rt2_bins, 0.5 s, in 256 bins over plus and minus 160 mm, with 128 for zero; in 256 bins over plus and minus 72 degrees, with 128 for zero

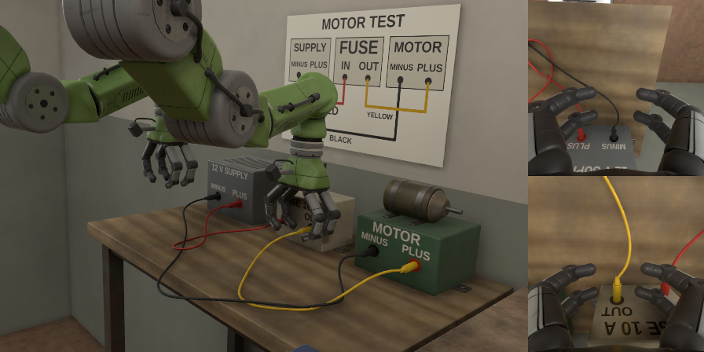R 518 -38 35, -5 0 -100, -2 100 0, 56, tips 18 -33 133, 18 39 131, -18 34 132, -18 -33 132. L 421 264 84, 0 0 -100, 0 100 0, 50, tips 18 33 132, 18 -33 132, -18 -33 132, -18 33 132. Base. Camera -144 -673 336, 65 73 -21, 75 -66 4

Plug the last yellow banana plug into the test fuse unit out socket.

0 75 128 161 127 125 127 154 128 128 128 128 127 128 128 128 128 128 128 128 128 128 128 128 128 128 153 128 128 128 128 128 128 128 128 128 128 128 128 128 128 128
